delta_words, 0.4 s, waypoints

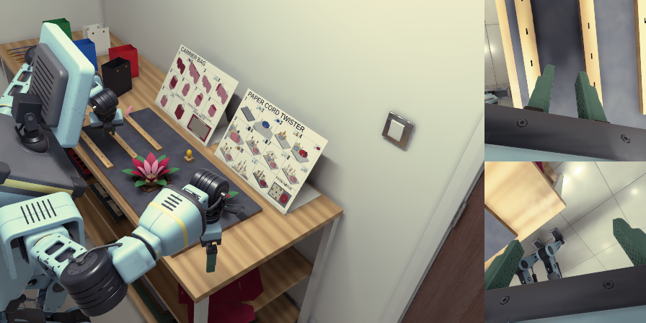R -20 854 739, 0 100 0, 25 0 -97, 110. L -429 952 1368, -14 90 42, 94 -2 34, 27. Base. Camera 1062, 5 61 79, 100 -9 0

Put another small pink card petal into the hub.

R right 0 tipaway 0 L left 64 down 2 away 64 tipnear 1 cw 35 B500500500
